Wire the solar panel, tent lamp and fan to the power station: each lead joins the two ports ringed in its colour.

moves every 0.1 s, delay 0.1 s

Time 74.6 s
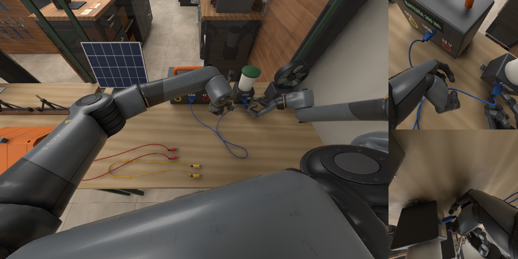C558 R570627369424511564472584453008t517529623i525564625m506543575r487540567e617538285 L539622354571569512565441453011t517473608i526434609m506456575r487460567e442565300 E486558

R498499493496500496500
R499499495496500497500
hold
hold
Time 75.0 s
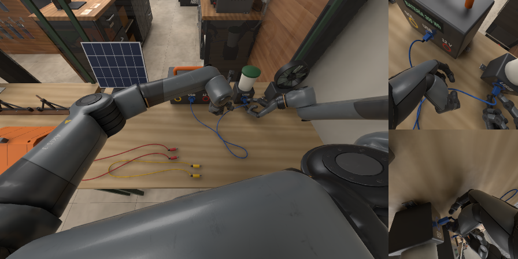C558 R569626366425519564476582448008t517529623i525564625m506544575r487540567e618536283 L539622354571569512565441453011t517473608i526434609m506456575r487460567e442565300 E486558

R499500500500500499500
hold
hold
hold
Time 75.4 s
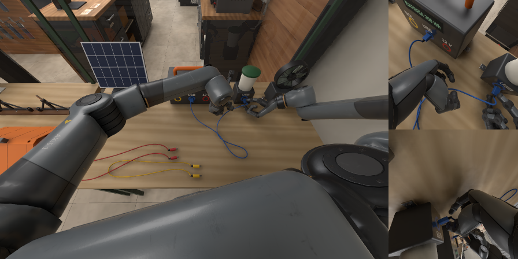C558 R569626366425519564477582448008t517529623i525564625m506544575r487540567e618535283 L539622354571569512565441453011t517473608i526434609m506456575r487460567e442565300 E486558

hold
Rt500502500i500498500
Rt500505500i499496500
hold
Rt500504500i499496500
Rt500504500i499496500
Rt500504500i499496500
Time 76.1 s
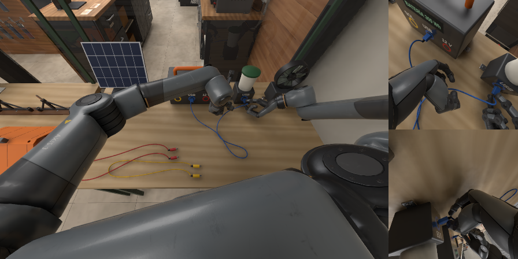C558 R569626366425519564477582448002t517533623i525560625m506543575r487540567e618535283 L539622354571569512565441453011t517473608i526434609m506456575r487460567e442565300 E486558

Rt500504500i499495500
Rt500501500i500499500
Rt501510497i499489496m500500499r500500499
Rt503521492i498479490m500500497r500500497
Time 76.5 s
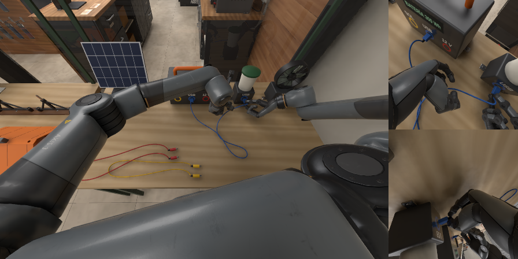C558 R569626366425519564477582448000t516536624i524557625m506544575r487540567e618535283 L539622354571569512565441453011t517473608i526434609m506456575r487460567e442565300 E486558

Rt504528488i498473486
Rm500500497r500500497
Rt504518493i498482491m500500497r500500497
Rt505514495i499487494m500500497r500500497
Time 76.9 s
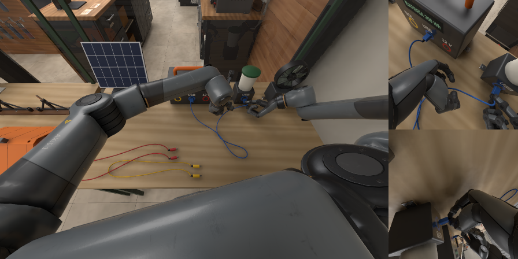C558 R569627366425520564477582448000t513541622i524552623m506544572r487540564e618535283 L539622354571569512565441453011t517473608i526434609m506456575r487460567e442565300 E486558

Rt505509497i499493497m500500497r500500497
Rt505504499i500498499m500500497r500501498
Rm500500499
R499498500i500497499m500500501r500501501
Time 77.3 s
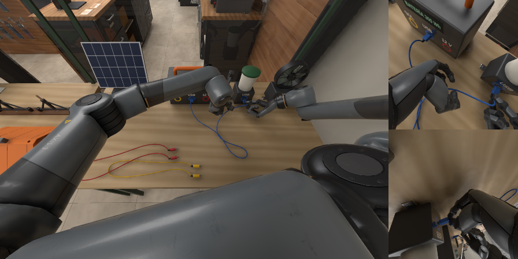C558 R569627366425520564477582447000t513539623i524552623m506544568r487540560e618535283 L539622354571569512565441453011t517473608i526434609m506456575r487460567e442565300 E486558

R499498500
R499497502499500501500
R499497505498499501500
R499497507498499500500
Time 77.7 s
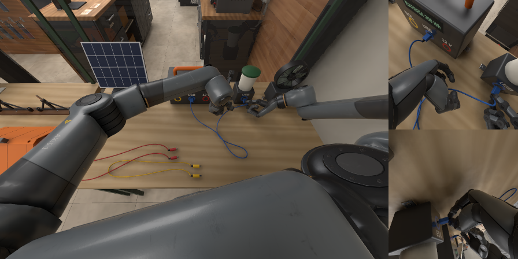C558 R569626366425520563476581447000t514539623i524553624m506544569r487541561e617535283 L539622354571569512565441453011t517473608i526434609m506456575r487460567e442565300 E486558

R499496510498500499500
R499496512498500500500
R499497513498500500500m500500501r500500501
R498497514499500500500t503504499
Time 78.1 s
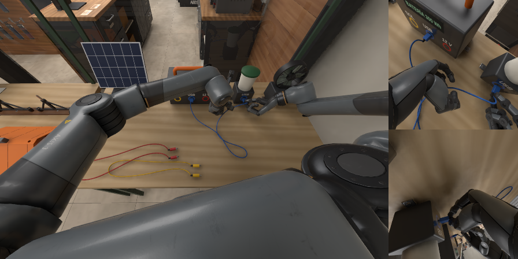C558 R569625368424522561477579443000t514540623i524555625m506544569r487541561e617536286 L539622355571569512565441453011t517473608i526434609m506456575r487460567e442565301 E486558

R498497514499500500500
R497497514t503504499i499490497m500500501
R497498514501500500500t503504499i499488496
Rt503505499i499486496
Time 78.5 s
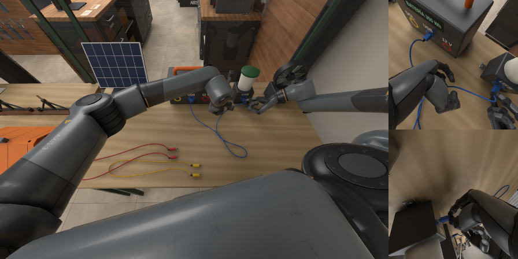C558 R569624369424524560478577440000t515543622i525559626m506544570r487541562e616536287 L539622355571569512565441453011t517473608i526434609m506456575r487460567e442565301 E486558

Rt503505498i499485495m500500499 L499501502
Rt503506498i499484494r500500499
Rt503507497i499482493
R498498511t503508497i499481493m500500499
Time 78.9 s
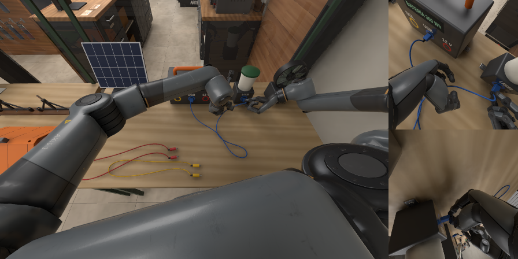C558 R569625370423525559478577440000t515544622i525559626m506544570r487541562e616537288 L539622355571569512565441453011t517473608i526434609m506456575r487460567e442565301 E486558

R500498510t503509497i498481493m500500499r500500499
R500499510t503510496i498480492m500500498
R500500506i498479491r500500499 L500501502
R499500502t504510496i498478491
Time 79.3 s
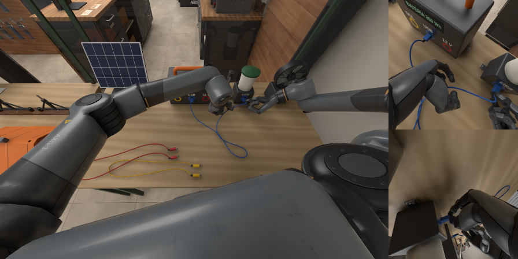C558 R569625369424525560478577440000t515545621i525559626m506544568r487541561e616537287 L539622355571569512565441453011t517473608i526434609m506456575r487460567e442565301 E486558

R499499500r500500499
R499499499t503504499i499486495
Rt502500500i499492497m500500501r500500501
R500499500i499492497m500500502r500500502 L500500499
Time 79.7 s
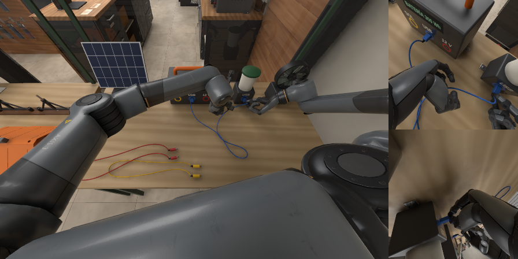C558 R570625368424524560478578441000t515544622i524556625m506544567r487541560e617536285 L539622354571569512565441453011t517473608i526434609m506456575r487460567e442565300 E486558

hold
hold
Rm500500502r500499501
Rt502498500i500496498m500500502r500499502
Rt502490501i501504499m500500504r500499504
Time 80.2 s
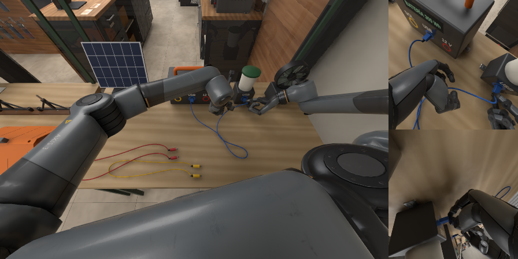C558 R570625368424524560478578441000t515542622i524556625m506544570r487541562e617536285 L540622354571569512565441453011t517473608i526434609m506456575r487460567e442565300 E486558

R500499501t502486502i501509500m500500504r500500504
R499499501t501486501i501510500m500500504r500500503 L499500500
Rt500491501i501508501
Rt500496500i500503500r500500501
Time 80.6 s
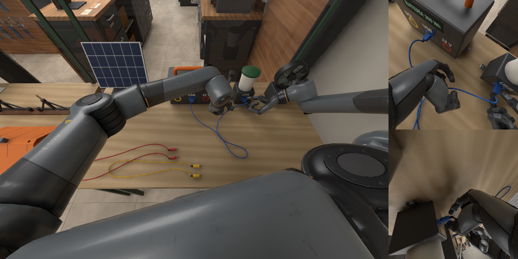C558 R570625368424524560478578441009t517529623i525565625m506543575r487540566e617536285 L539622354571569512565441453011t517473608i526434609m506456575r487460567e442565300 E486558

Rt500499500
Ri500499500
R500500499
R500500498
R500500497
R500500497
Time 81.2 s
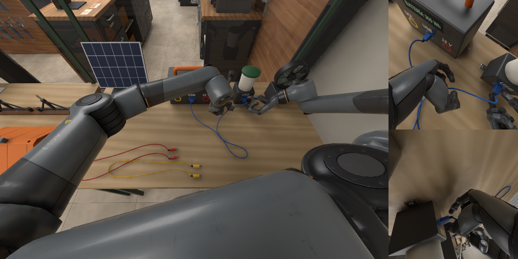C558 R570625368424524560478578441011t517527623i525566625m506543575r487540567e617536285 L539622354571569512565441453011t517473608i526434609m506456575r487460567e442565300 E486558

R500500498
hold
hold
R504498491
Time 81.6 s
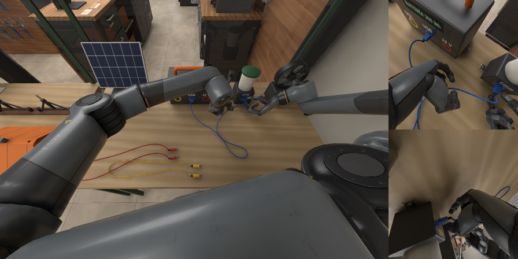C558 R570625367424524560478578441011t517527623i525566625m506543575r487540567e617536285 L539622354571569512565441453011t517473608i526434609m506456575r487460567e442565300 E486558

R509495483
R511488479
R512481479
R512475478
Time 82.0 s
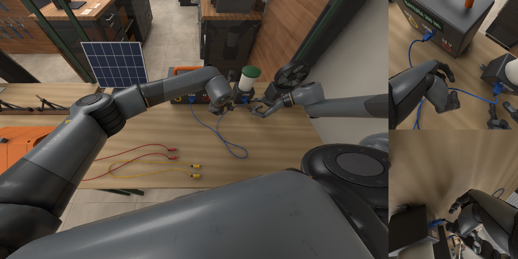C558 R573622361424524561478578441011t517527623i525566625m506543575r487540567e618532279 L539622354571569512565441453011t517473608i526434609m506456575r487460567e442565300 E486558

R510471477
R506474480
R502480485
R500490492
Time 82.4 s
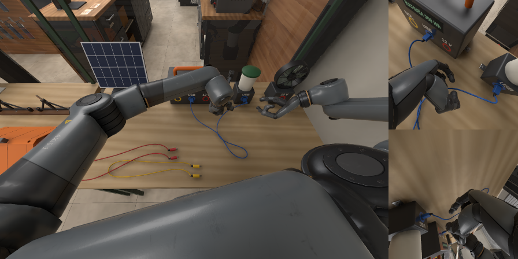C558 R577611352424524561478578442011t517527623i525566625m506543575r487540567e619525266 L539622354571569512565441453011t517473608i526434609m506456575r487460567e442565300 E486558

R500497498
hold
hold
hold
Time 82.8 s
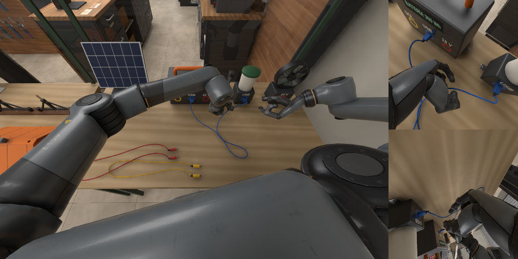C558 R577608350424524560478578441011t517527623i525566625m506543575r487540567e619524263 L539622354571569512565441453011t517473608i526434609m506456575r487460567e442565300 E486558

Rt500496501i501506501
Rt500484502i502519502
Rt500470501i503531501
Rt500466498i503533498
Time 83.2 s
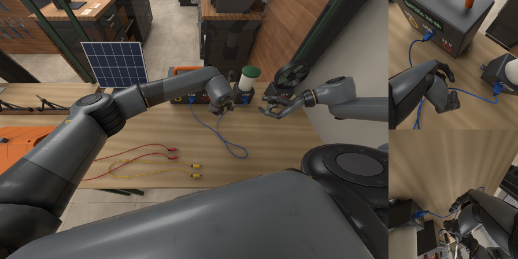C558 R577608350424523560477578441019t517523624i526572626m506543575r487540567e619524264 L539622354571569512565441453011t517473608i526434609m506456575r487460567e442565300 E486558

Rt500474496
Ri501510497
hold
hold
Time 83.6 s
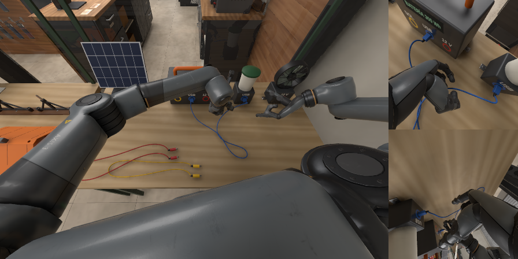C558 R577608350424523560477578441068t517488622i529603625m506543575r487540567e619524264 L539622354571569512565441453011t517473608i526434609m506456575r487460567e442565300 E486558

hold
hold
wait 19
R488498493497502496500t500507502i500499501 L487497496
R475496486494504492500t500514502i499493501 L474493492499500500500
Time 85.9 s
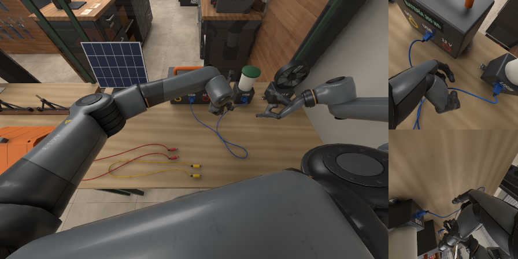C558 R577608349424524561478578441070t517487622i529604624m506543575r487540567e619524263 L539622354571569512565441453011t517473608i526434609m506456575r487460567e442565300 E486558

R465494480492506489500t500517499i499488501 L461490489
R459494477491506488500t500513496i499487499e497492488 L456489486
R457495477491506487500t500511490i499490495 L454490486499499500500
R457496478491507487500t500512486i499490489 L454490486498499500500
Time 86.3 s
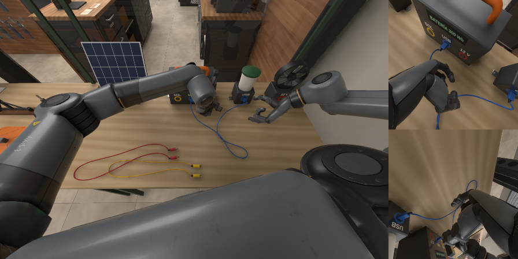C558 R561607341435544562485573433045t517505621i527590625m506543575r487540567e618520258 L522618349571569512565440453011t517473608i526434609m506456575r487460567e426563298 E486558

R458497478490507487500t500511488i499489485 L455490486498500500500
R457498479489507487500t500510493i499490489 L455490486e460496479
R457499480489507488500t500509498i499490494 L454489486498500500500
R457500481489507488500t500505499i499490498 L453489486
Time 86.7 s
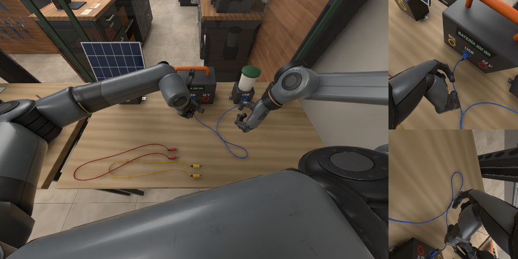C558 R543607331452564560492565424025t517518608i527576610m506543575r487540567e617519263 L502614343571569511566440455011t517473608i526434609m506456575r487460567e407561290 E486558

R457502482489507487500t500503499i499494499 L454489486498500500500
R457503484490508487500i499495500e486541568 L455490486
R457504485490508487500i500497500e474541571 L454490487
R457505485490508486500t501501500i500497500e461538570 L454489487498500500500
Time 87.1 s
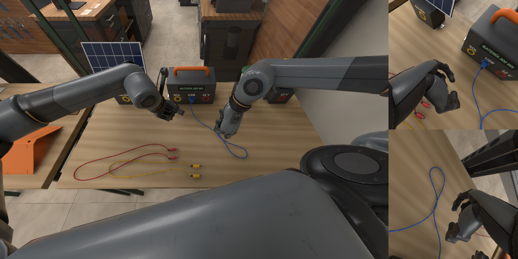C558 R525608323473580553496554416016t517523607i526568609m506543575r487540567e615533288 L482609336571570510566439457011t517473608i526434609m506456575r487460567e390557277 E486558

R456507485490508486500t500503501e448535565 L454489486
R455509485490507487500t500504500e441528556 L454489485
R455511486490507487500t500503499i500496498m500500499r500500499 L454489485499500501500
R456512487490507487500t500501500i500499500m500501500r500499500 L454489486498500501500
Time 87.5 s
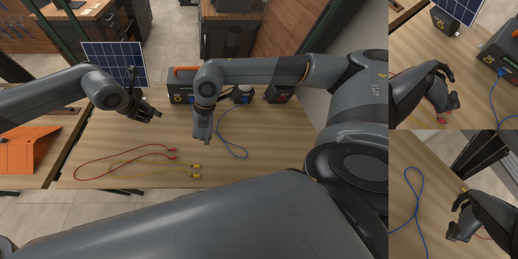C558 R507612317496591542497542409012t517526608i526566609m506543575r487540567e594548315 L461604330571570509566438458011t517473608i526434609m506456575r487460567e378550259 E486558

R457513488490507488500t501502499i500497499m500500499r500500499 L455490486498500500500
R457514489490506488500t500500501i500502501m500500501r500500501 L455489486
R456515490490506488500 L455489486499500500500
R457516490490506487500 L455490486498500500500
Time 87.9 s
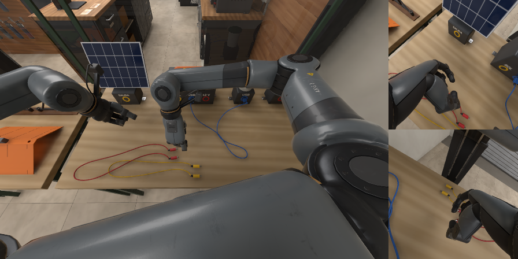C558 R489618312519594527494529404010t518527607i526564608m506544575r487540567e565556328 L441600323570571508567438459011t517473608i526434609m506456575r487460567e373542239 E486558

R459516491491506488500 L457490487
R463516493492506490500m500500499 L462491488499500500500
R471513495494505492500 L470493491
R479509496495503494500 L478494493
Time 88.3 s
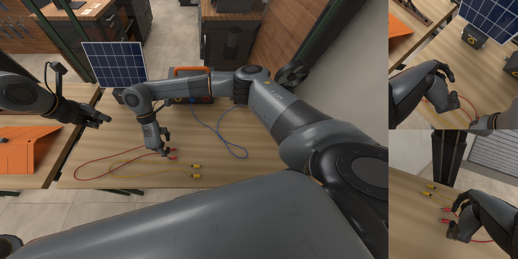C558 R472625308538592512490517402011t517527608i526565609m506544575r487540567e540564327 L424596318570571507567437461011t517473608i526434609m506456575r487460567e374532224 E486558

R490504498 L489497496
R497501500500501500500
hold
hold
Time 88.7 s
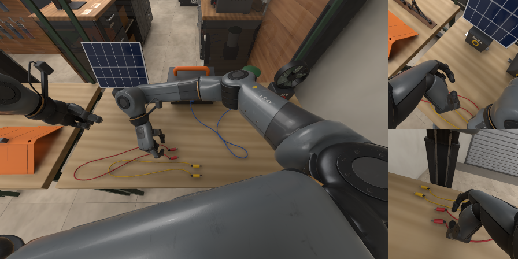C558 R468627307542590508488515402011t517527608i526565609m506544575r487540567e531566324 L419595317570571507567437461011t517473608i526434609m506456575r487460567e376529219 E486558

R508509505500501501500
R515518509
R516520508499501500500
R512518505499501500500
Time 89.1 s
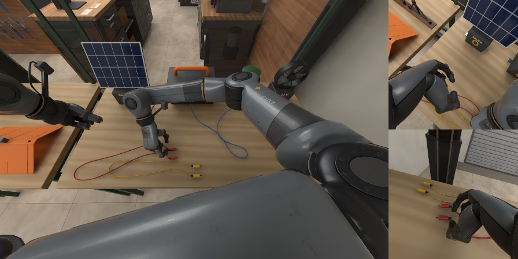C558 R472631310541591508487514402011t517527608i526565609m506544575r487540567e534567325 L419595317570571507567437461011t517473608i526434609m506456575r487460567e376529219 E486558

R506515503
R502511501
R500508500
R500507500
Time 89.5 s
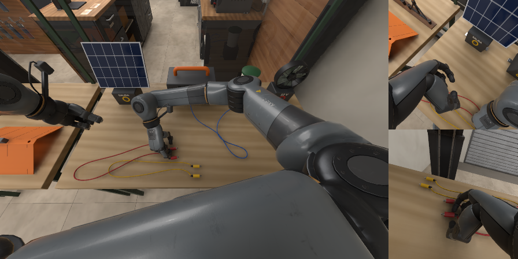C558 R475637311542591507486514402011t517527608i526565609m506544575r487540567e537570325 L419595317570571507567437461011t517473608i526434609m506456575r487460567e376529219 E486558

R501505500
hold
hold
R502501500t500502500i500500501
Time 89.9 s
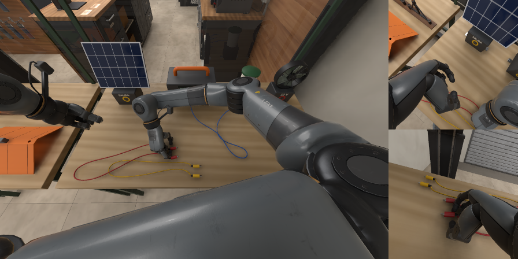C558 R475639311541591507486514402011t517527608i526565608m506544575r487540567e536571324 L419595317570571507567437461011t517473608i526434609m506456575r487460567e375529219 E486558

R504501499t500505500i500496501
hold
Ri500496501
Rt500502500i500496501
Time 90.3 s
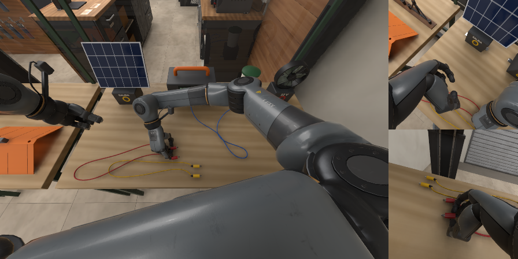C558 R475639310541591507486514402005t517531608i525561608m506544575r487540567e537571324 L419595317570571507567437461011t517473608i526434609m506456575r487460567e375529219 E486558

Ri500496500
Rt500502499i500495500
Rt500500499i500500501
Rt500501499i500498499r500500499
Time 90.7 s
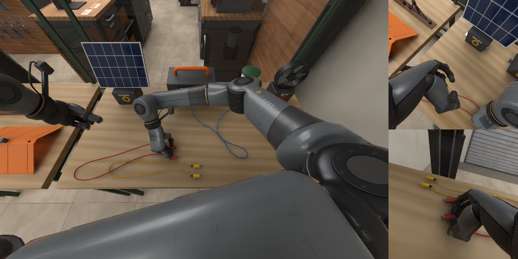C558 R476639310541591507486514402002t518532608i525557609m506544575r487540567e537571324 L419595317570571507567437461011t517473608i526434609m506456575r487460567e375529219 E486558

Rt501504498i500496498m500500497r500500497
R501498500
R501494500t500504499m500500497r500500497
R500488500t500502499i500498499m500500497r500500497
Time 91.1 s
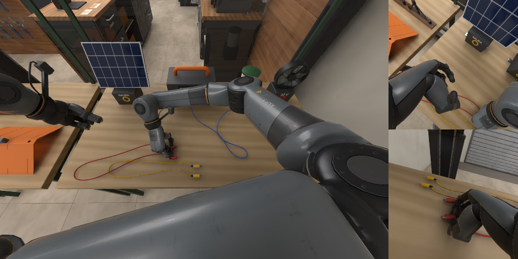C558 R476638310541591507486514402001t518533607i525556608m506544572r487540565e537571324 L419595317570571507567437461011t517473608i526434609m506456575r487460567e375529219 E486558

R500484500t500502500m500500497r500500497
R500478500m500500497
R500474500r500501499
R501475500
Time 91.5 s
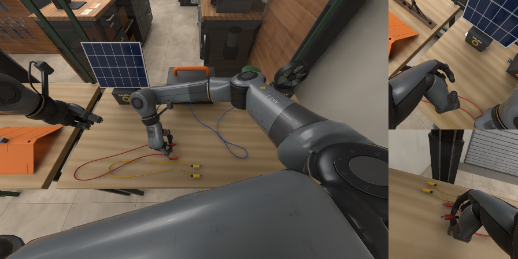C558 R476630310541591507486514402001t517532608i525556608m506544569r487540561e539568326 L419595317570571507567437461011t517473608i526434609m506456575r487460567e375529219 E486558

R501478500
R500487500
hold
hold
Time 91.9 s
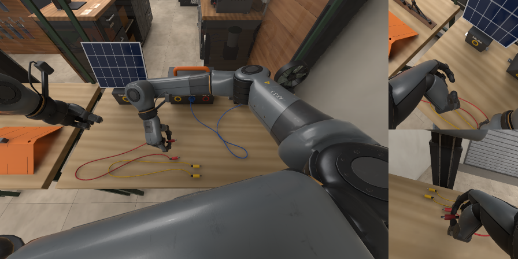C558 R476623310541591507486514402001t517532608i525556608m506544568r487541561e540564327 L419595317570571507567437461011t517473608i526434609m506456575r487460567e375529219 E486558

hold
R505498501502496503500t501503498i500497499m500500501 L508501500498497498500
R511496503504491505500t501506497i500495498m500501500r500500499 L517503500495495496500
R515494505505488507500t501508497i499493497m500501498r500501498 L524504501494493495500
R516493506505486509500t501508497m500500497r500500497 L529506502493492494500
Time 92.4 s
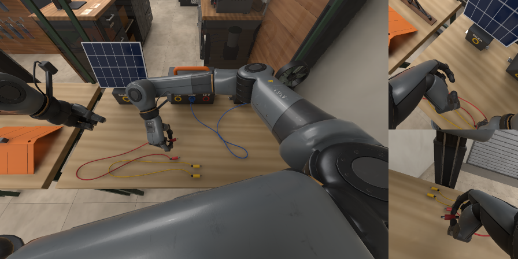C558 R478622311537592512492516402001t517533607i525556608m506544569r487541561e543562328 L423595317572569507566434465011t517473608i526434609m506456575r487460567e375531221 E486558

R517493507505485509500t502509497m500500497r500501497 L531507502493492493500
R518494508506485508500i499493496m500500497 L531507502493491493500
R518495508506485508500r500501498 L531508503492491493500e498513523
R518496509505485509500 L532508504492491492500e499514524
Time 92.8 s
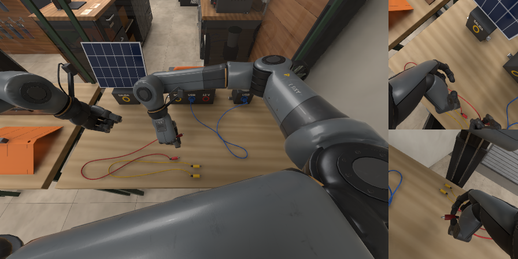C558 R485619315520594526511524404000t516534608i525556609m506544565r487542558e552557329 L436598318578562510563424481011t517473608i526434609m506456575r487460567e373537230 E486558

R518498512505485509500 L532509505493491493500
R518499514506485508500 L532510506493491493500
R518500515506485508500 L532511507493491493500
R518501516505485508500 L531512508492491493500
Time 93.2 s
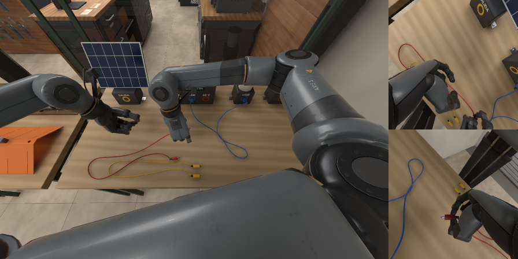C558 R492618320500593536528535411000t516534608i525556609m506545564r486543557e564554328 L450602320583554514555417499011t517473608i526434609m506456575r487460567e373545241 E486558

R518503517505485508500 L531513510492491492500
R518505519506485509500 L532513510493491492500
R518506522506485509500 L532515511493491493500
R518507523506485508500 L531515512493491493500
